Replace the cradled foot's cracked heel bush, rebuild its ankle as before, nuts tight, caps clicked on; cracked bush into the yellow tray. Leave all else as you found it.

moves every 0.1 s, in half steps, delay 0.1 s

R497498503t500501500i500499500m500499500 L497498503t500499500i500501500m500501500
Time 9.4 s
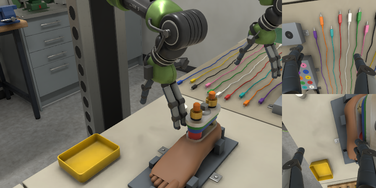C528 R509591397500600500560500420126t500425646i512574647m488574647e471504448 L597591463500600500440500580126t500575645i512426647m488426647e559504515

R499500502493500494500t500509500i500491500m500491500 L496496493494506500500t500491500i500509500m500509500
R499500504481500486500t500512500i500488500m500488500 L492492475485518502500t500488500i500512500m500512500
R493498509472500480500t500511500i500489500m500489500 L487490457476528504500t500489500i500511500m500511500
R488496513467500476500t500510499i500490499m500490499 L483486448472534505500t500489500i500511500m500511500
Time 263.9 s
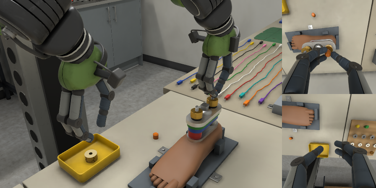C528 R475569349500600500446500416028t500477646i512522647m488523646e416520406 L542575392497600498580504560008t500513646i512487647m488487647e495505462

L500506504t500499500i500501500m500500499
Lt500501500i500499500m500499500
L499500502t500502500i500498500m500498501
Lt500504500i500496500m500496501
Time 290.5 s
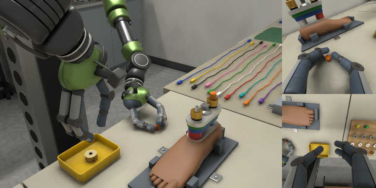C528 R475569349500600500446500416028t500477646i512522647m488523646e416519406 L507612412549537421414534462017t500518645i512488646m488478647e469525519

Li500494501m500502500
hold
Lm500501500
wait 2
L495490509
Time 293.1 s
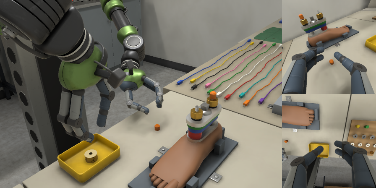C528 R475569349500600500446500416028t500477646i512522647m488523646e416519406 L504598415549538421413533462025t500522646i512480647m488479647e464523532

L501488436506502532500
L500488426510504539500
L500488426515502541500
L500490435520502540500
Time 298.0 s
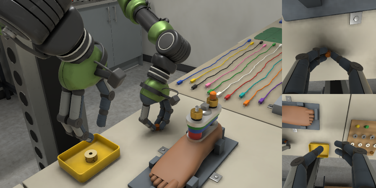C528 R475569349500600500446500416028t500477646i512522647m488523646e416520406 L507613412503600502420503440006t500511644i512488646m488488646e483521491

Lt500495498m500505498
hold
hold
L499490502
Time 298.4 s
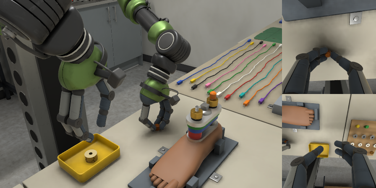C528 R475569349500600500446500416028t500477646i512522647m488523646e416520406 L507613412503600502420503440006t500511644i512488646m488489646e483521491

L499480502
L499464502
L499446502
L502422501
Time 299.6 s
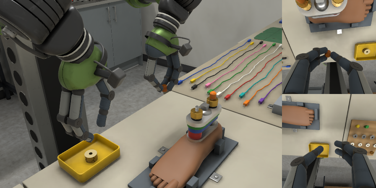C528 R475569349500600500446500416028t500477646i512522647m488523646e416520406 L514573401503600502420503440006t500511644i512488646m488489646e487519485

L562450406
L557470415
L548484428
L534496446
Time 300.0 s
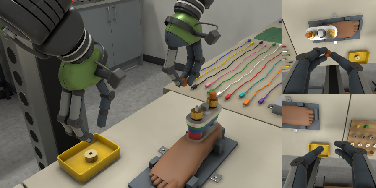C528 R475569349500600500446500416028t500477646i512522647m488523646e416520406 L524565385502600502420503440006t500511644i512488646m488489646e496510469

L524500463
L513502480
hold
hold
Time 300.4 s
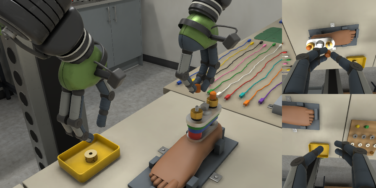C528 R475569349500600500446500416028t500477646i512522647m488523646e416520406 L528565378502600502420503440006t500511644i512488646m488489646e499505464

hold
hold
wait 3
L499518502
L499536502
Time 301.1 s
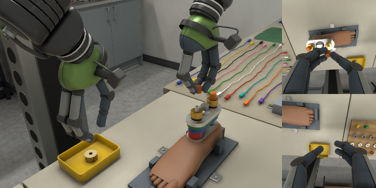C528 R475569349500600500446500416028t500477646i512522647m488523646e416520406 L528566378503600502420503440006t500511644i512488646m488489646e499505464

L499542502
L499534502
L498524504
L500516504
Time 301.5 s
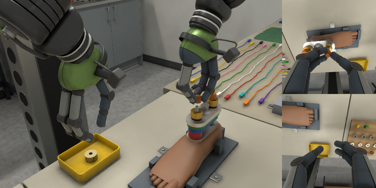C528 R475569349500600500446500416028t500477646i512522647m488523646e416520406 L528572378502600502420503440006t500511644i512488646m488489646e499505463

L500514504
L500512504
L499512502
L499510502t500496499i500505498m500503499
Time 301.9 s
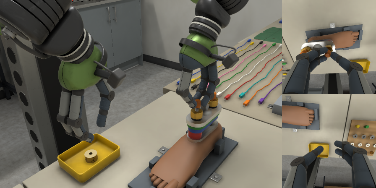C528 R475569349500600500446500416028t500477646i512522647m488523646e416520406 L528575378502600502420503440006t500511644i512488646m488489646e500504463

L499506502t500499500i500502500m500501500
Lt500501500i500499500m500499500
Lt500502500i500498500m500498500
Lt500503500i500496500m500497500
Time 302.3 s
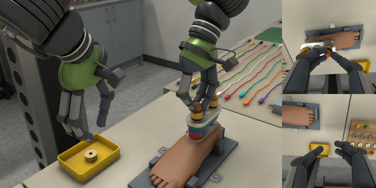C528 R475569349500600500446500416028t500477646i512522647m488523646e416520406 L528576378503600502420503440009t500513645i512487646m488488646e500504463

Lt500503500m500496500
Li500497500
Lt500502500m500497500
Lt500503500i500498500
Lt500503501m500498501
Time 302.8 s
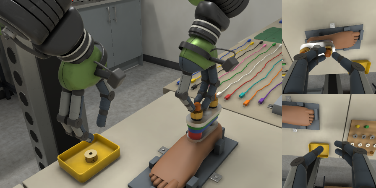C528 R475569349500600500446500416028t500477646i512522647m488523646e416520406 L528576378503600502420503440017t500517645i512483646m488483646e500504463

hold
hold
Lt500501500
hold
L500498504
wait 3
L499482502
L500468504
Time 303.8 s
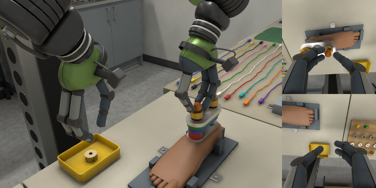C528 R475569349500600500446500416028t500477646i512522647m488523646e416520406 L528576378503600502420503440021t500520645i512482646m488482647e500504463

L509466509501500498500
L516478517502500496500
L523490521503500495500
L524496523505500496500
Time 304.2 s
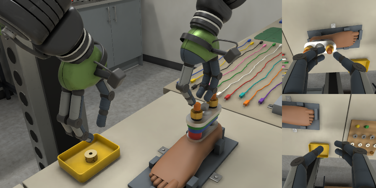C528 R475569349500600500446500416028t500477646i512522647m488523646e416520406 L530571380504600502420504440021t500520645i512482646m488482647e500505464

L517504515
L509512509
L501518503
L497524501
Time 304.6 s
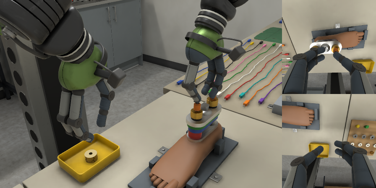C528 R475569349500600500446500416028t500477646i512522647m488523646e416520406 L533572381505600504420506440020t500519645i512482646m488482647e500505464

L496528503t500501501
L498532504t500503502
L500532504t500505503
Lt500507504
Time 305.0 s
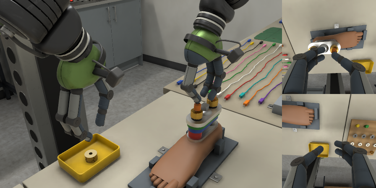C528 R474569350500600500446500416028t500477646i512522647m488523646e416519406 L532573381505600503420505440015t500514643i512482646m488482647e501504463

Lt500509505
Lt500511506
Lt500513506
Lt500514506
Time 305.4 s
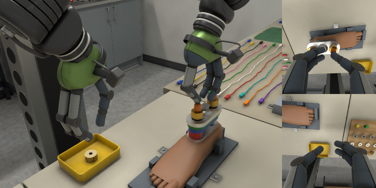C528 R474569350500600500446500416028t500477646i512522647m488523646e416519405 L531573380504600503420505441014t500513643i512482646m488482647e501504463

L504524509t500516506
L506514510t500517506
L508502511t500517506
L507490508t500517506
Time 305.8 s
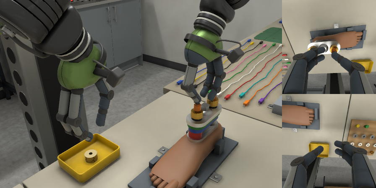C528 R475569350500600500446500416028t500477646i512522647m488523646e416519405 L532572381504600503420505440018t500517645i512482646m488482647e501504464

L504478506
L498466504
L495450509t500506499i500493501m500493500
L494432520497500501500t500506496i500484500m500484500
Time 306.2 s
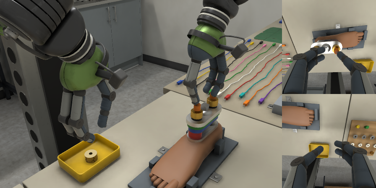C528 R475569349500600500446500416028t500477646i512522647m488523646e416520406 L533569382505600504420506440033t500532650i512482646m488482647e500506465

L494420538496498503500t500507496i500481500m500481500
L495412558495498504500
L495414572497500505500
L495422576497500505500
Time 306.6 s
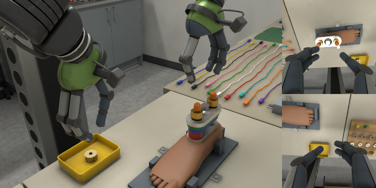C528 R475569349500600500446500416028t500477646i512522647m488523646e416520406 L532555388504600502420504440058t500539646i512464646m488464647e498510472

L494434573497500505500
L494446564
L495460554498500504500
L495472540
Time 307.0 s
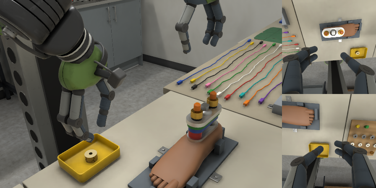C528 R475569349500600500446500416028t500477646i512522647m488523646e416520406 L531545399501600500420501440060t500539646i512462646m488462647e497514478

L498482526
hold
L499496506
hold
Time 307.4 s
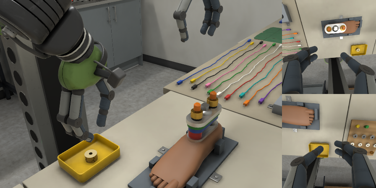C528 R475569349500600500446500416028t500477646i512522647m488523646e416520406 L531542403500600499420500440060t500539646i512462646m488462647e497515480

hold
hold
hold
hold
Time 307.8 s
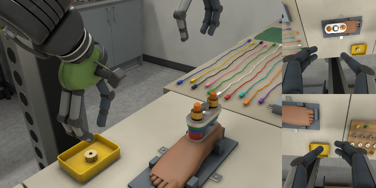C528 R475569349500600500446500416028t500477646i512522647m488523646e416520406 L531542403500600500420500440060t500539646i512462646m488462647e497515480

hold
hold
hold
hold
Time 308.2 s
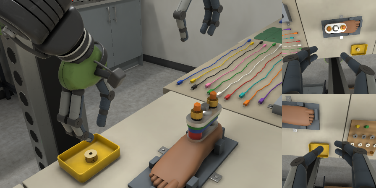C528 R475569349500600500446500416028t500477646i512522647m488523646e416520406 L531542403500600500420500440060t500539646i512462646m488462647e497515480

done
